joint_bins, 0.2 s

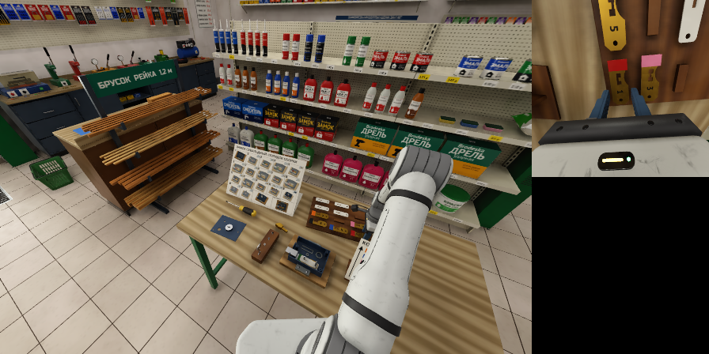R joints 35 54 95 0 31 -103, 526 -331 38, 0 -1 -100, 93 -37 1, 38. Torso joints 602. Base. Camera 10 147 824, 77 -2 -64, -3 -100 0

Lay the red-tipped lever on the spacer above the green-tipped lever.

128 131 126 128 127 128 89 128 128 128 128
